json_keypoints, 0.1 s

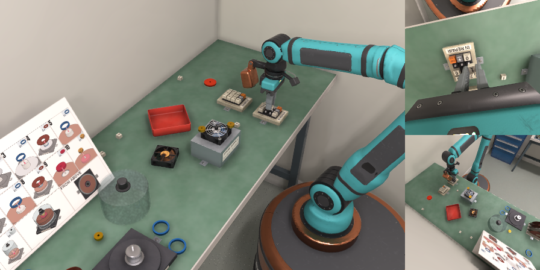R 367 0 873, -1 4 -100, -21 98 4, 16. Base. Camera -305 1113 1817, 51 -57 -65, -75 -67 -1
{"arm": {"points": [368.2, -5.1, 992.9, 370.7, -17.8, 872.2, 363.2, 17.3, 873.7]}, "base": [0.0, 0.0, 0.000]}

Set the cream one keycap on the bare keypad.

{"arm": {"points": [371.3, -12.8, 981.0, 373.0, -24.3, 860.5, 367.9, 6.3, 861.5]}, "base": [0.2, -0.1, 0.000]}
